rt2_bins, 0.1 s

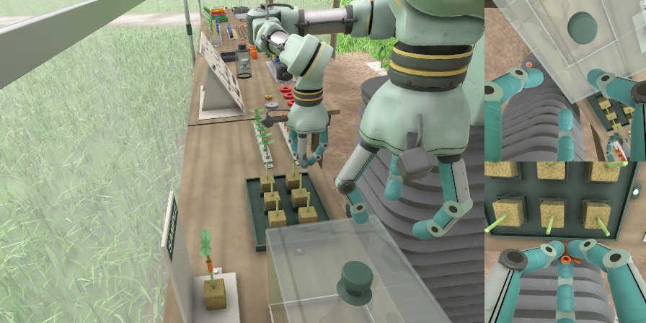R 350 -27 127, 0 0 -100, -45 -89 0, 5, tips 0 -10 147, 9 5 146, -9 6 146. L 346 335 289, 0 0 -100, 100 1 0, 54, tips 0 35 147, 30 -18 147, -31 -17 147. Base. Camera 520 596 539, -3 -84 -54, -99 8 -7

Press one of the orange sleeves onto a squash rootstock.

0 130 139 131 128 129 142 255 128 128 128 128 128 128 128 128 128 128 128 128 128 128 128 157 128 128 128 128 128 128 128 128 128 128 128 128
